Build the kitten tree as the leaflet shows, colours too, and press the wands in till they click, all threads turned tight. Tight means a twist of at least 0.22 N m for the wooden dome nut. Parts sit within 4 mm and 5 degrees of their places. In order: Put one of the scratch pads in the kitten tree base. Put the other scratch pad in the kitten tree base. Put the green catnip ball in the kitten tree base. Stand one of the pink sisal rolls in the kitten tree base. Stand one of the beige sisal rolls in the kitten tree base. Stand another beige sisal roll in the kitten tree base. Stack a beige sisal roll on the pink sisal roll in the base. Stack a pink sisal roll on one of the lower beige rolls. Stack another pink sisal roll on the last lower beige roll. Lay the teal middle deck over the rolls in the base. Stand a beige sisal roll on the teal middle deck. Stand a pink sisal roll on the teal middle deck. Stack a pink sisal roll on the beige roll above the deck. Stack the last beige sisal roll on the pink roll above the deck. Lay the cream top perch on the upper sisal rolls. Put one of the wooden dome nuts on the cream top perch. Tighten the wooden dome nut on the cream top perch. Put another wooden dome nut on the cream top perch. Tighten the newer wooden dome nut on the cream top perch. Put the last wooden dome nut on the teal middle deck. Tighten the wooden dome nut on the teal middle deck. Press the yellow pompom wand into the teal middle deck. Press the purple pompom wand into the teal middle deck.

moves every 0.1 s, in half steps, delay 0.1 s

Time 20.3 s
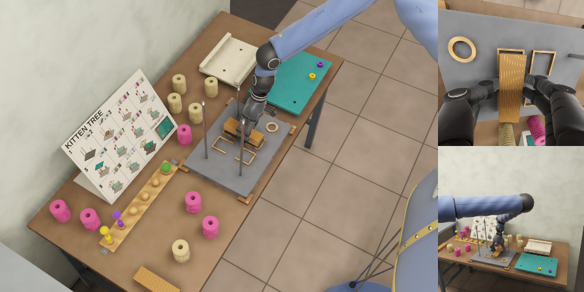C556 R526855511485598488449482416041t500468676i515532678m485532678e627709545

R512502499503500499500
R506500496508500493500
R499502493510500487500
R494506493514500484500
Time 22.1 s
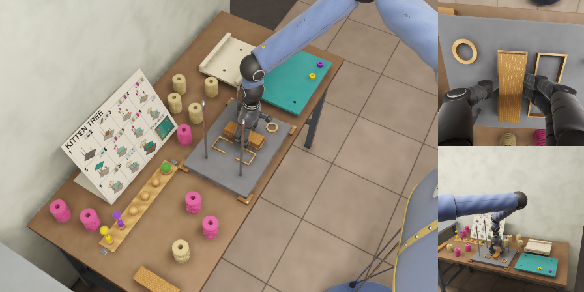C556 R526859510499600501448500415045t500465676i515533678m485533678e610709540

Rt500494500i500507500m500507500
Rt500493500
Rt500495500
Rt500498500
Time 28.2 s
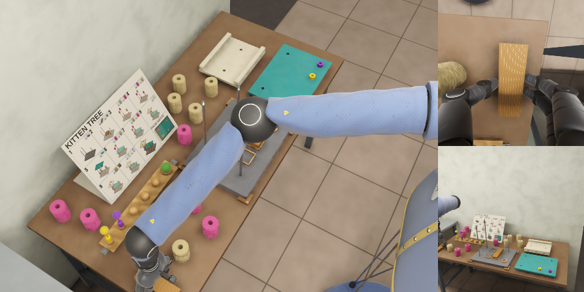C556 R446865368500600500448500415048t500464676i515534678m485535678e522728427

Rt500517495i500488497m500487497
Rt500527491i500479494m500479494
Rt500527491i500478494m500478494
Rt500528490i500477493m500477493
hold
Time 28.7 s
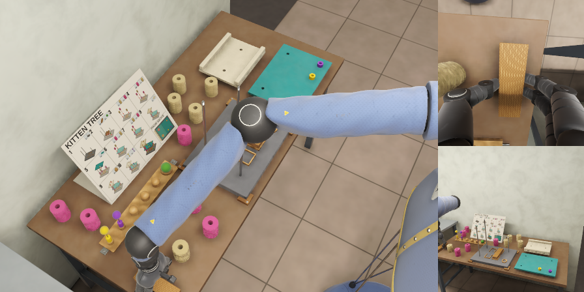C556 R446866367500600500448500415042t500468676i515532677m485532678e522728427

Rt500526491i500478494m500478494
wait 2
R503478499t500525491i500480494m500479494
R502456501t500524492
R506428507i500480495m500480495
R514408513
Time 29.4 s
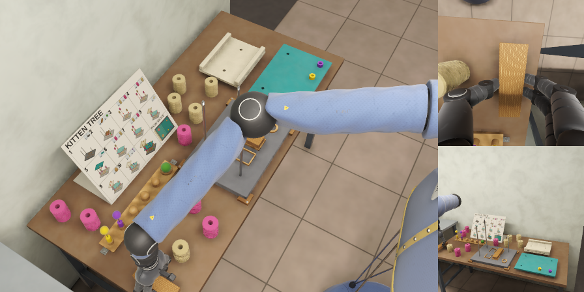C556 R446859368500600500448500415042t500468676i515532677m485532678e521725429

R522400528
R534404542e510436570
R539408553e515432577
R543414559t500523493i500481495m500481495
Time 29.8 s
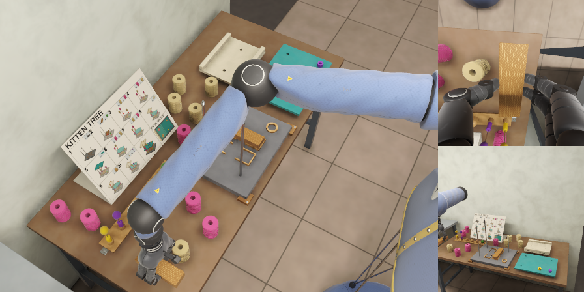C556 R451839375499600500448500415042t500468676i515532678m485532678e522711443

R548420564
R549424566
R551428567t500522493i500482495m500482495
R552430568e537430572
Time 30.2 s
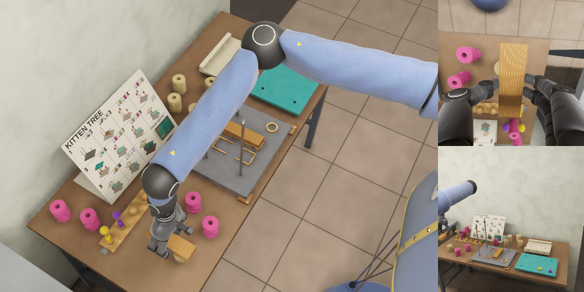C556 R462822389499600500448500415042t500467676i515532678m485532678e529698463

R552432568t500521493e538414561
R552432570e544430566
R551434572e549452571
R553436577e553458571
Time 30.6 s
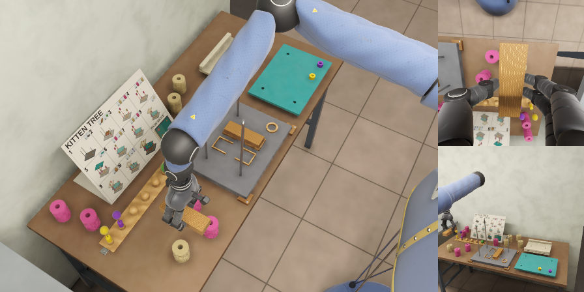C556 R473807405499600500448500415042t500467676i515532678m485532678e538682479

R554438575e558458570
R554438575e562462570
R551438576e564442558
R549440575e567428550
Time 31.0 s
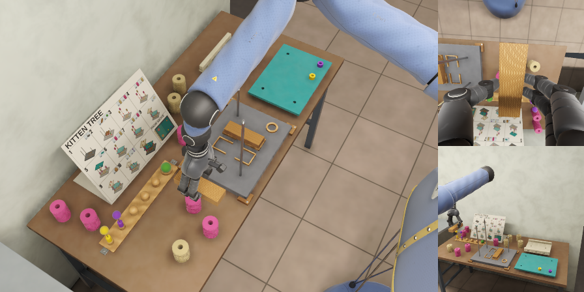C556 R484794422499600500448499415042t500467676i515532678m485532678e552673496

R551440576e571440552
R552442579e574460556
R548444582e577472557
R549446584e580476556
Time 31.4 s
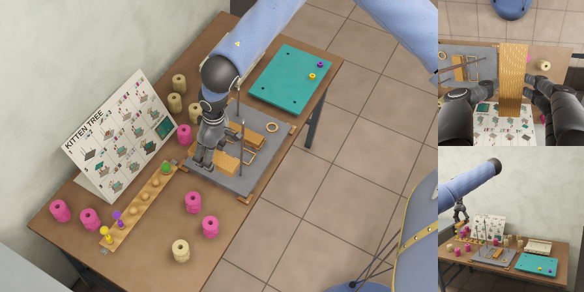C556 R495782440499600500448500415042t500467676i515532678m485532678e568659508

R549450586e581478553
R546452587e584482552
R543458588e580488546
R541464593e579492543
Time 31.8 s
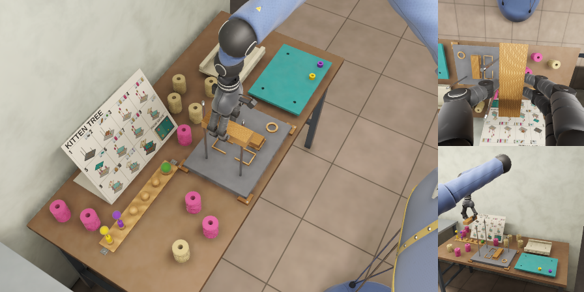C556 R505771459500600500448499415042t500467676i515532678m485532678e586654520

R535482597e572502540
R529504595
R521538580
R514568566
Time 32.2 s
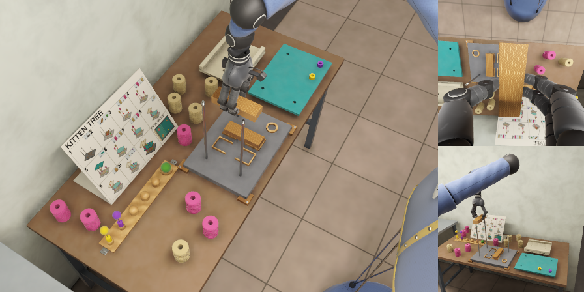C556 R512770480500600499448499415042t500467676i515532678m485532678e603654529

R507590547
R504598530
R503604521
R504606515
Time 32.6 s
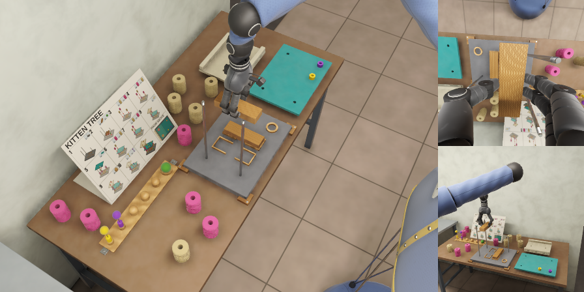C556 R514791491501600499448500415042t500467676i515532678m485532678e605666534

R502606510
R501604507e481556502
R500606504
R499606502
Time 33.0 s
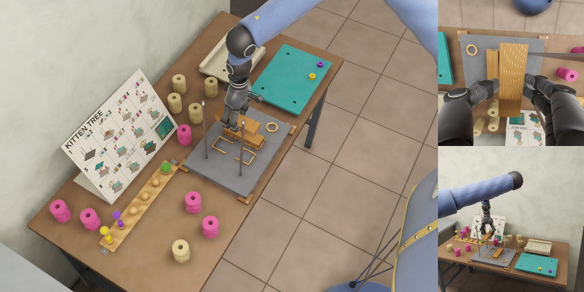C556 R514812494502600500448501415042t500467676i515532678m485532678e601678535

R500608500e482564501
R502606501e477564494
R501598498e477562492
R502588496e483558494
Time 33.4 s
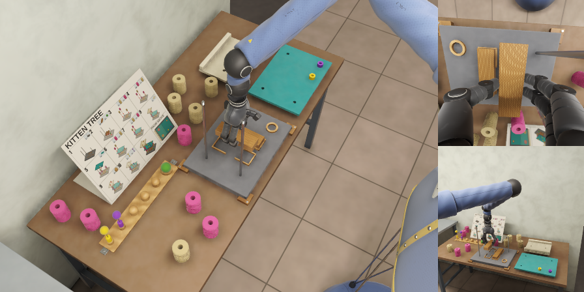C556 R514839495502600500448501415042t500467676i515532678m485532678e596691534

R500560496
R502536496
R502518496501500503500e509538504
R502508496e515536507
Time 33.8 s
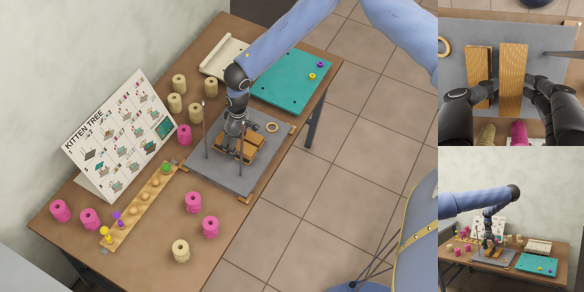C556 R514851495501600500448501415042t500467676i515532678m485532678e593700533

R503506499e505526502
Re500514500
hold
hold
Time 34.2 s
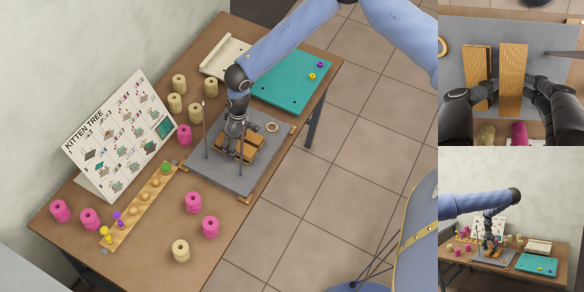C556 R514853495500600500448500415042t500467676i515532678m485532678e595705534

R499496497505500498500
R495496498512500497500
R489498495520500494500
R486500496525500494500
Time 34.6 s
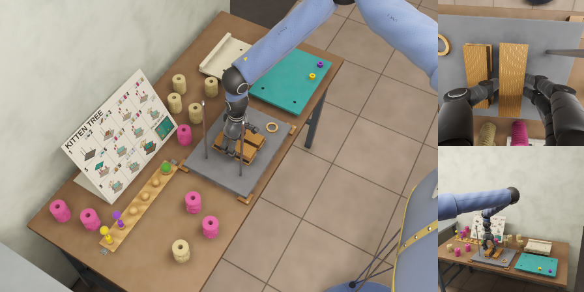C556 R513853495501600504448504415042t500467676i515532678m485532678e591705532

R490504498520500494500
R495508498513500495500
R500512496
R503512493
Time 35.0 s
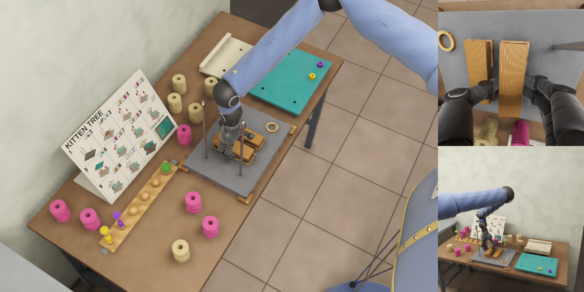C556 R511855495506598518448519416042t500467676i515532678m485532678e581705526

R504506491
R503500488499500502500
R502500495492500503500e514504508
R504504502483500503500
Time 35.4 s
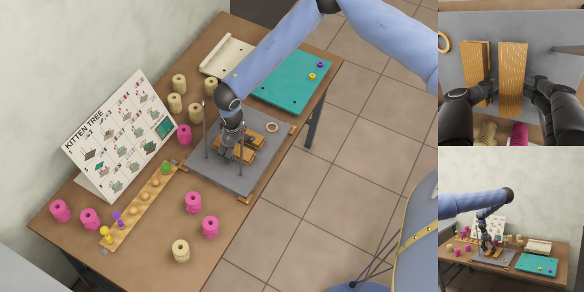C556 R511856494505598518448518416042t500467676i515532678m485532678e580707525

R503504503480500504500
R505504504480500504500
R503504503485500504500
R501504503489500504500
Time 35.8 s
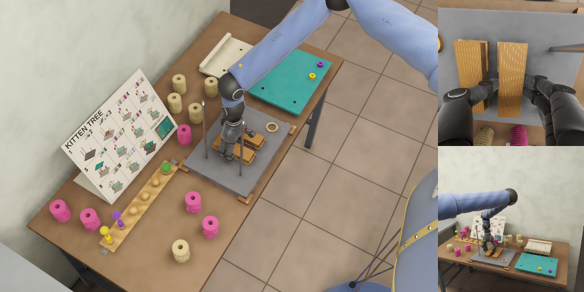C556 R512858495503600504448505415042t500467676i515532678m485532678e587708530

R502502501
R502500501497500501500
R500500500
hold
